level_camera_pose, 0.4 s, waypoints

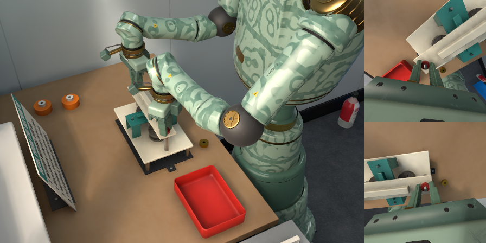R -143 917 1124, 1 100 0, -53 0 85, 21. L -46 916 927, 0 100 0, 41 0 91, 21. Base. Camera 1059, 0 69 72, 100 0 0
R464729531501600500447500585021 L489729482500600500541500591021 B500500500

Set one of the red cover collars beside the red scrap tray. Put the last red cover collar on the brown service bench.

R462724537501600500447500585000 L488723475500600500541500591000
